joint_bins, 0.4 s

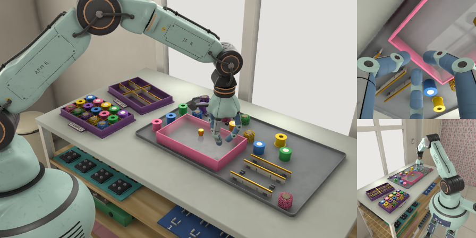R joints 125 49 78 9 59 -55, -362 -500 92, 1 0 -100, 27 -96 0, 22, tips 0 -18 146, 16 10 147, -17 10 147. Torso joints 266. Base. Camera -910 295 737, 57 -63 -52, -75 -66 -2

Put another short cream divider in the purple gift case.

155 155 88 124 144 140 39 128 128 128 128 128 128 128 128 128 128 128 128 128
